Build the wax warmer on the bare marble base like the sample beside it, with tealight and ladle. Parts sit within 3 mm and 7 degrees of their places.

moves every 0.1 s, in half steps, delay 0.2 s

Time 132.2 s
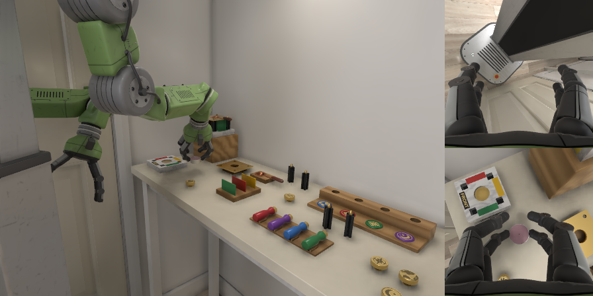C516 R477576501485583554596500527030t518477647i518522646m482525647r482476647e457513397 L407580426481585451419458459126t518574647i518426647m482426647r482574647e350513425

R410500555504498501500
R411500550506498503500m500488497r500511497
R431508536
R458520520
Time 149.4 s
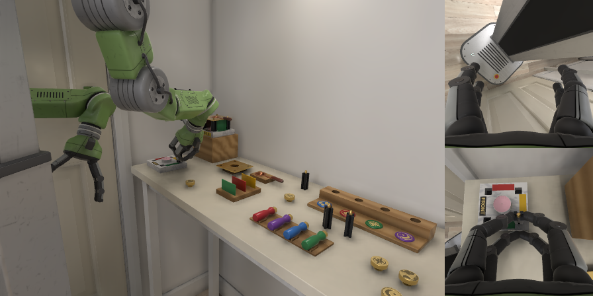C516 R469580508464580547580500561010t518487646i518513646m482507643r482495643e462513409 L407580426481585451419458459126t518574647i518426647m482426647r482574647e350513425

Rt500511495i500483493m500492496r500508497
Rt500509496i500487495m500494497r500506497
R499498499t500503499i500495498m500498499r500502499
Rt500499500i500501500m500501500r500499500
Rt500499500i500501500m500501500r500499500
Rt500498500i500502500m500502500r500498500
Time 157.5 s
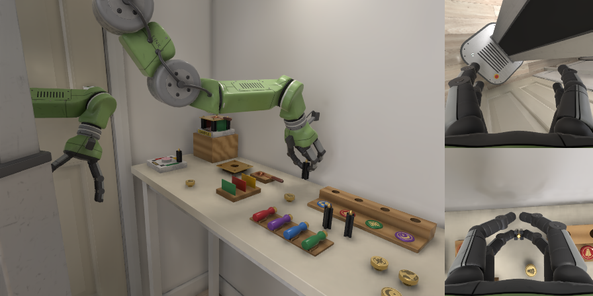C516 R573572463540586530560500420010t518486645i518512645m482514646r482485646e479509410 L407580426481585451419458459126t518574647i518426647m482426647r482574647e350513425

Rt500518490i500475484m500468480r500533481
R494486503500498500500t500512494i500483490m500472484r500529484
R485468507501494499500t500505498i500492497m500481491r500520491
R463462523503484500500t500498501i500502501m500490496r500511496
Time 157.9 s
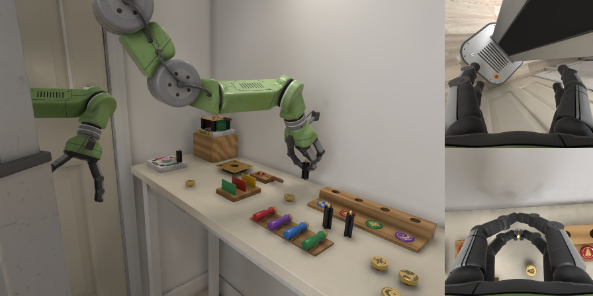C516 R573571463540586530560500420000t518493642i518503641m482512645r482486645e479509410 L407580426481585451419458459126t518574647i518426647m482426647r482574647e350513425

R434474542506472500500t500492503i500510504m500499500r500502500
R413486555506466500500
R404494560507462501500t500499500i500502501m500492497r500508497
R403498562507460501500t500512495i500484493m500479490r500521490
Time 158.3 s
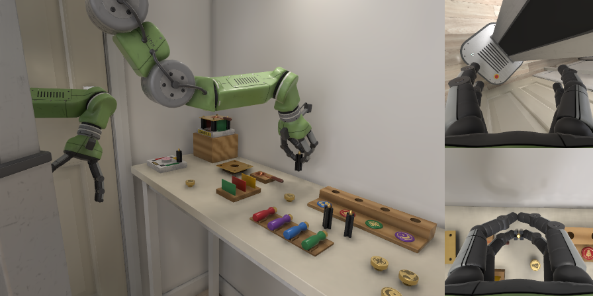C516 R566566468537586536569501427001t518490644i518507642m482513646r482486646e475510409 L407580426481585451419458459126t518574647i518426647m482426647r482574647e350513425

R406500559509460503500t500521489i500471483m500468481r500533481
R406500559509462503500t500518491m500468481r500533481
R404498558509460503500t500509495i500487492m500475487r500525487e480510492 Le500498500
R404498558509460503500t500502499i500496498m500484493r500515493
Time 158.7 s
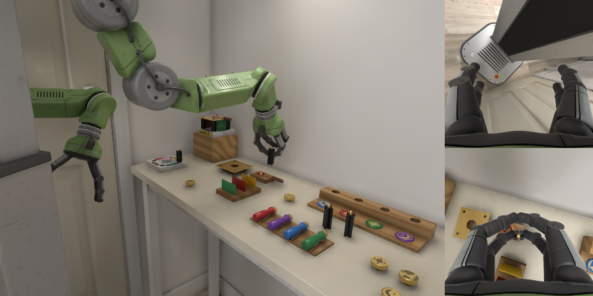C516 R543565483523584550587505452000t518493642i518503641m482512645r482487645e466511406 L407580426481585451419458459126t518574647i518426647m482426647r482574647e350513425

R404498558507460504500t500495502i500506503m500494498r500506498
R403500556506460506500t500492503i500510504m500499500r500501500
R403500553506460506500r500502499
R403500553507462507500t500505498i500493497m500486494r500515494
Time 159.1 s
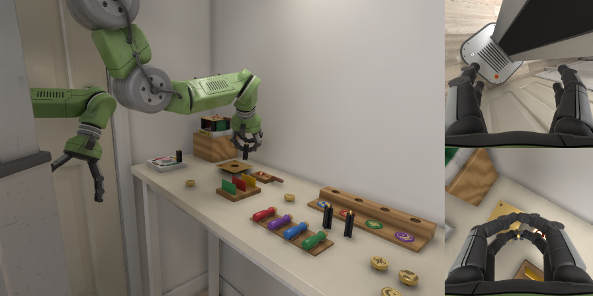C516 R525565493508582557596508475000t518491643i518505642m482513646r482486646e463512405 L407580426481585451419458459126t518574647i518426647m482426647r482574647e350513425

R403498553507462507500t500517491i500477487m500473485r500527485
R400498553506460506500t500521489i500472483m500467480r500533481
R402498552506460506500t500513493i500483489m500471483r500529484
R400500550504460507500t500505498i500492497m500480491r500520491
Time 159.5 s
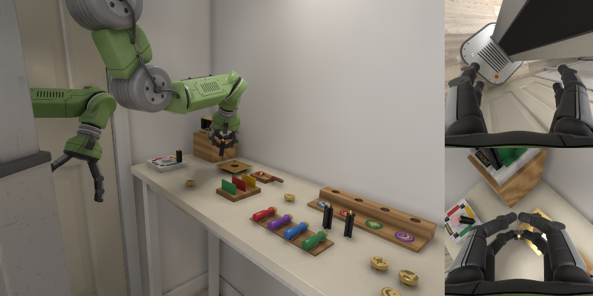C516 R504565505489579560599512503000t518492642i518504641m482513645r482487645e463512407 L407580426481585451419458459126t518574647i518426647m482426647r482574647e350513425

R400500550503460508500t500498501i500502501m500489496r500510496
R400498550503460508500t500492503i500511505m500498500r500501500
R400498550503462508500i500510504
R401504546503462508500t500499500i500501500m500492497r500508497
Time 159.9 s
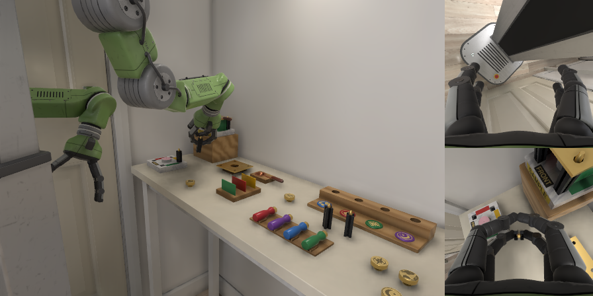C516 R483565515469577556594515531000t518492643i518504642m482513645r482487645e465511413 L407580426481585451419458459126t518574647i518426647m482426647r482574647e350513425

R406514542503464508500t500513494i500483491m500478489r500522490
R428524533503472506500t500522489i500471482m500467480r500533481
R461536517i500476486
R486534506501496501500t500509495i500487493m500476487r500525487
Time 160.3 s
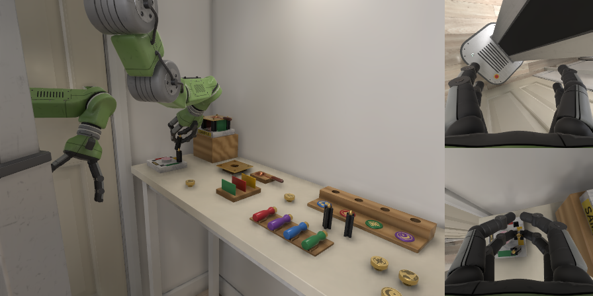C516 R462567525451574546581519555000t518491643i518506642m482513646r482486645e467509424 L407580426481585451419458459126t518574647i518426647m482426647r482574647e350513425

R499518499500498500500t500502499i500497499m500485493r500516493
R500502497t500495502i500506503m500494498r500506498
Rt500492503i500510504m500499500r500501500
hold
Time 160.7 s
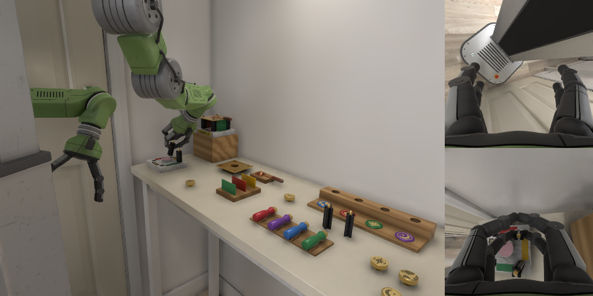C516 R456573527447573543577520561000t518492642i518504641m482513645r482487645e467508429 L407580426481585451419458459126t518574647i518426647m482426647r482574647e350513425

Rt500506497i500492496m500484493r500516493
Rt500519491i500475486m500471484r500529484
Rt500521489i500472483m500467480r500533480
Rt500513493i500482489m500470483r500530483
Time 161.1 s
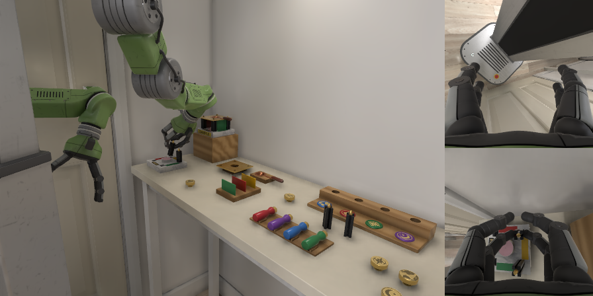C516 R456573527447573543577520561000t518491643i518506642m482513645r482486645e467508429 L406580426481585451419458459126t518574647i518426647m482426647r482574647e350513425

Rt500506497i500491496m500479490r500521490
R500502500t500499501i500501501m500488496r500512496
R500506500500502503500t500492503i500510505m500498500r500502500
R501508499i500510504r500502500
R500508497501500501500t500498500i500503501m500494497r500506497
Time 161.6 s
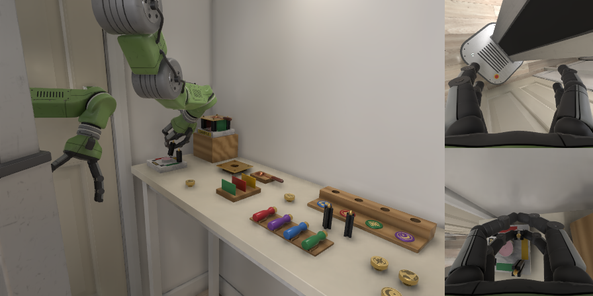C516 R457573528447573543577520561000t518491643i518505642m482513646r482486646e467508430 L407580426481585451419458459126t518574647i518426647m482426647r482574647e350513425

R500506497t500511495i500486492m500480490r500520490
R503502497t500520490i500472484m500469482r500531482
R504498499t500518491i500475485m500467481r500532481
R504498499t500509495i500486493m500475487r500525487
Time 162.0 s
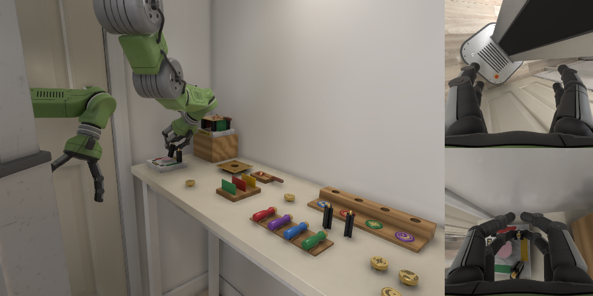C516 R457575527446572544577521560002t518490643i518507643m482513645r482486645e467508430 L407580426481585451419458459126t518574647i518426647m482426647r482574647e350513425

R501500499499500493500t500503499i500496498m500484493r500516493
R494500500498500484500t500496502i500505503m500493498r500507498
R487502502497500477500t500492503i500510504m500499500r500502500
R484504499497500475500
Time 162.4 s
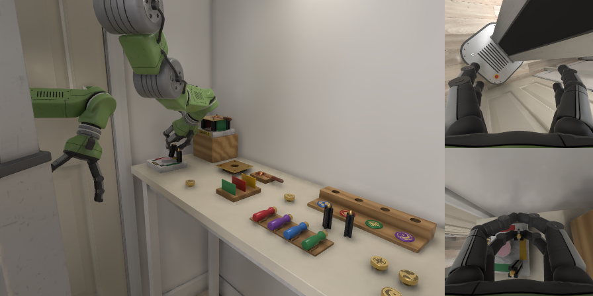C516 R457575527447573543577520560000t518492642i518504641m482512645r482487645e467508430 L407580426481585451419458459126t518574647i518426647m482426647r482574647e350513425

R484504502497500477500t500504498i500495497m500487494r500513495
R486506500497500480500t500516492i500479488m500474486r500526487
R489506500497500483500t500521489i500472483m500467480r500533481
R492506500498500484500t500513493i500482489m500470483r500530483
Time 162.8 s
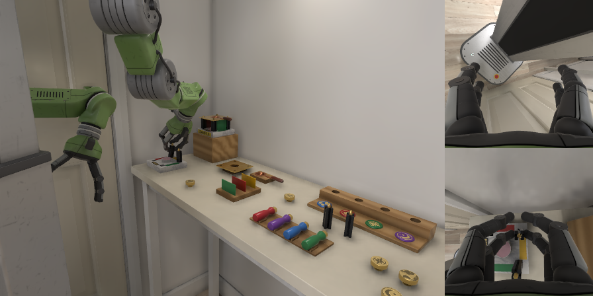C516 R455577528461583541580507560002t518490643i518507642m482513645r482486646e463508428 L406580426481585451419458459126t518574647i518426647m482426647r482574647e350513425

R494504500500500489500t500506497i500491496m500479490r500521490
Rt500499500i500501501m500488495r500511495
Rt500492503i500511505m500498500r500502500
R499500499r500502500
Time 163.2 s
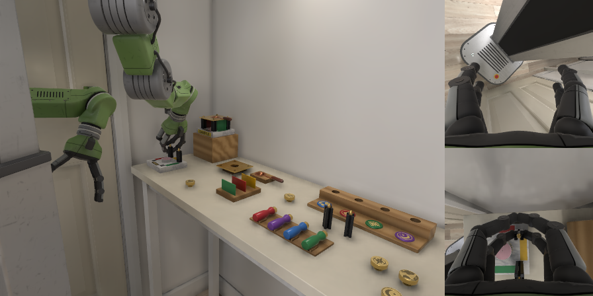C516 R454578528469586540580500560000t518493642i518503640m482512645r482487645e462508428 L407580426481585451419458459126t518574647i518426647m482426647r482574647e350513425

Rt500498501i500503502m500494498r500507498
Rt500512495i500484492m500480490r500521490
Rt500521490i500471483m500468482r500532482
Rt500518491m500468481r500533481
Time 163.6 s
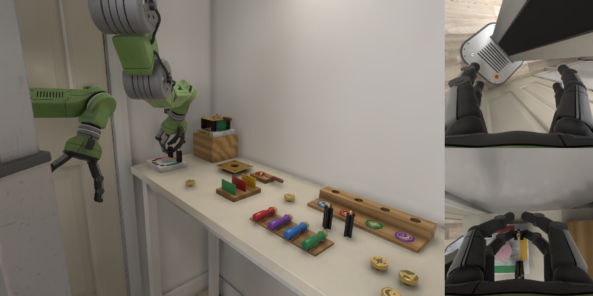C516 R454578528470586541580500560008t518487644i518511644m482513646r482486646e462508428 L407580426481585451419458459126t518574647i518426647m482426647r482574647e350513425

Rt500510495i500485492m500474486r500526486
Rt500503498i500495497m500483492r500517492
Rt500496501i500504502m500492497r500508497
Rt500492503i500510504m500499500r500502500
hold
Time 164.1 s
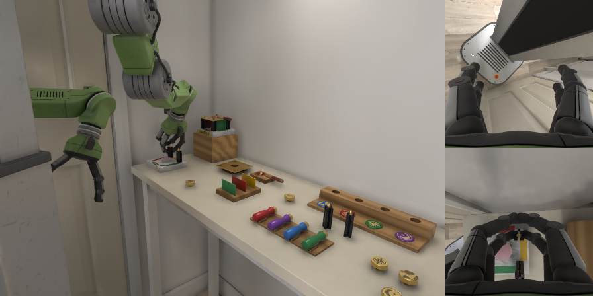C516 R453578528470586540580500560000t518492643i518504641m482512645r482486645e462508428 L407580426481585451419458459126t518574647i518426647m482426647r482574647e350513425

Rt500503498i500497498m500488495r500512495
Rt500516492i500480489m500475487r500525487
Rt500521489i500471483m500467481r500533481
Rt500514493i500480489m500469483r500531483
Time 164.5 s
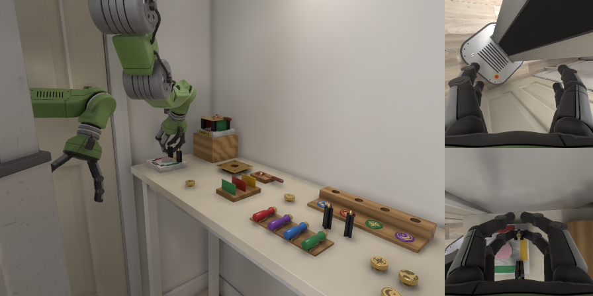C516 R453578528470586540580500560003t518489643i518508643m482513645r482486645e462508428 L406580426481585451419458459126t518574647i518426647m482426647r482574647e350513425

Rt500506497i500490495m500478489r500522489
Rt500499500i500500501m500488495r500513495
Rt500493503i500509504m500497500r500503500
Rt500492503i500510504m500498500r500502500
Rt500497501i500505501m500495498r500505498
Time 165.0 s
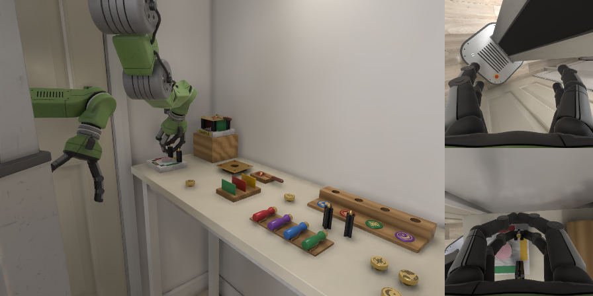C516 R453578528470586541580500560000t518491643i518504642m482513645r482486645e462508428 L407580426481585451419458459126t518574647i518426647m482426647r482574647e350513425

Rt500510495i500487493m500481491r500519491
Rt500521490i500473485m500469483r500531483
Rt500519490i500475485m500467481r500533481
Rt500510495i500486492m500474486r500526486
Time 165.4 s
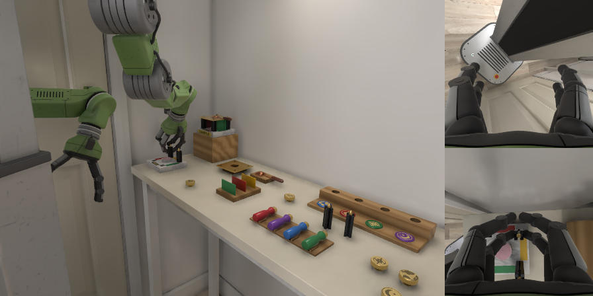C516 R453578528470586540580500560000t518492642i518504641m482513645r482487645e462508428 L406580426481585451419458459126t518574647i518426647m482426647r482574647e350513425

Rt500503498i500495498m500483492r500517492
Rt500496501i500504502m500492497r500508497
Rt500492503i500510505m500499500r500501500
hold
Rt500503499i500497498m500488495r500512495
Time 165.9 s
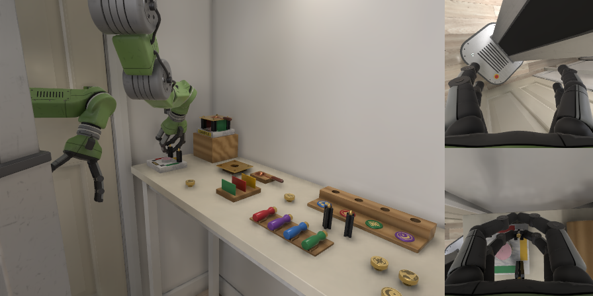C516 R453578528470586541580500560002t518489643i518507643m482513645r482486646e462508428 L407580426481585451419458459126t518574647i518426647m482426647r482574647e350513425

Rt500516492i500479488m500475487r500526487
Rt500522489i500471482m500467481r500533481
Rt500514493i500481489m500469483r500531483
Rt500506497i500490495m500478489r500522489
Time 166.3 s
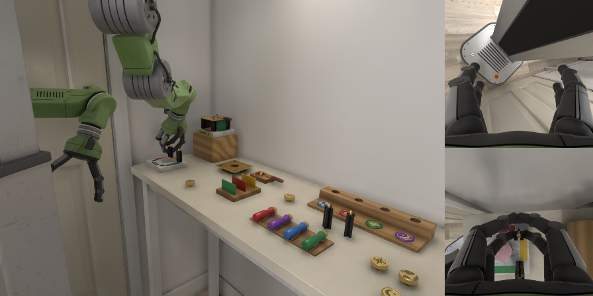C516 R453578528470586540580500560000t518493642i518503640m482512645r482487645e462508428 L407580426481585451419458459126t518574647i518426647m482426647r482574647e350513425

Rt500499500i500500501m500488495r500513495
Rt500493503i500508504m500496499r500504499
Rt500491503i500511504m500499500r500501500
Rt500484503i500519504m500509501r500492501
R500498497t500479502i500525503m500518501r500482501
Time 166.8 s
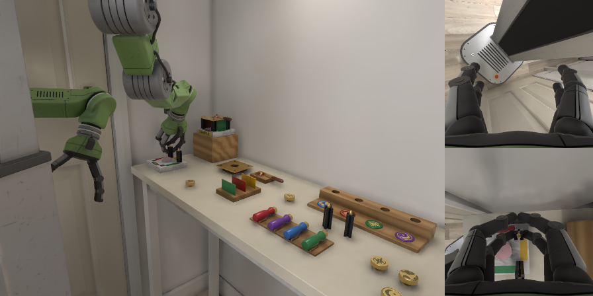C516 R453578528470586541580500560003t518488644i518507643m482513645r482486646e462508428 L406580426481585451419458459126t518574647i518426647m482426647r482574647e350513425

Rt500481501i500522502m500520501r500481501
Rt500489500
Rt500496500i500506500
hold
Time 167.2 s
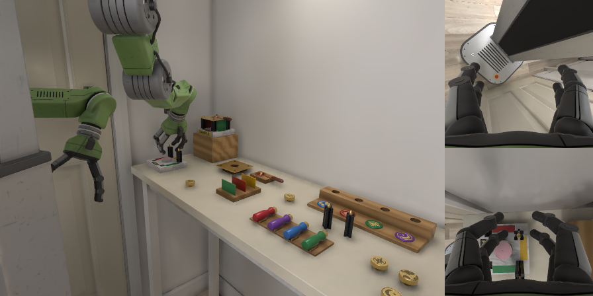C516 R454578528470586541580500560054t518464646i518534647m482533647r482468647e462508428 L407580426481585451419458459126t518574647i518426647m482426647r482574647e350513425

Rt500501500
hold
Ri500499500
hold
R499486499
R499464499
R518454481500502500500
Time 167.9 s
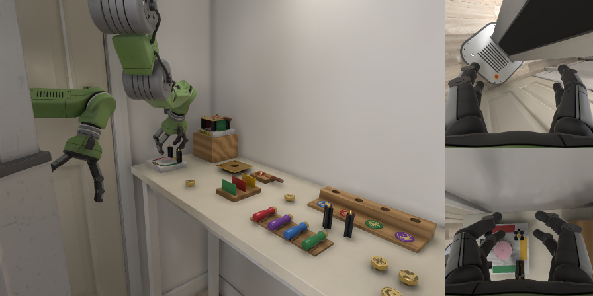C516 R454578528470586541580500560055t518464646i518536647m482535647r482466647e462508428 L406580426481585451419458459126t518574647i518426647m482426647r482574647e350513425

R546460456500508500500
R569476433500512500500
R577490424500514500500
R581498423499514501500e498516442 Le500498500
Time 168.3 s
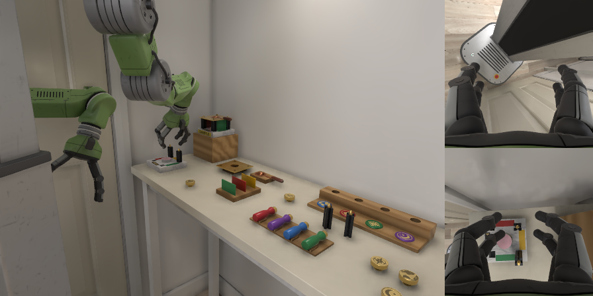C516 R458570524471586541582500558055t518464646i518535647m482535647r482466647e462509422 L406580426481585451419458460126t518574647i518426647m482426647r482574647e350513425

R581500423497514500500
R581500423499514499500
R580500421499514499500
R578500420500514500500
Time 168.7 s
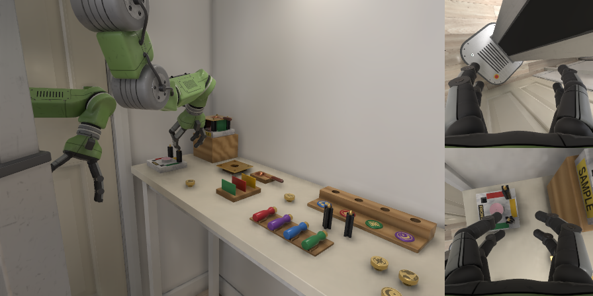C516 R475569508474586544587501549055t518464646i518535647m482535647r482466647e462512410 L407580426481585451419458459126t518574647i518426647m482426647r482574647e350513425

R577500419499514499500
R577502419499514499500
R577500419499514499500
R578500417499514499500
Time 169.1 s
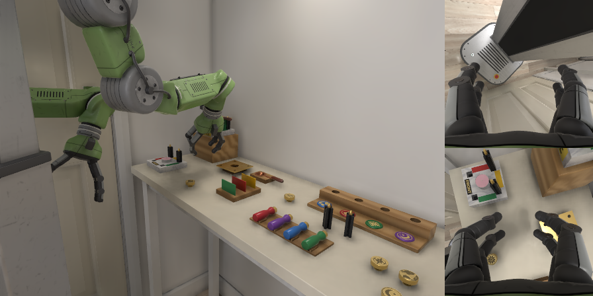C516 R494568490480586546592501539055t518464646i518535647m482535647r482466647e458512400 L407580426481585451419458459126t518574647i518426647m482426647r482574647e350513425

R577500419499514499500
R577500419499516499500
R576500417499516499500
R576500417499514499500
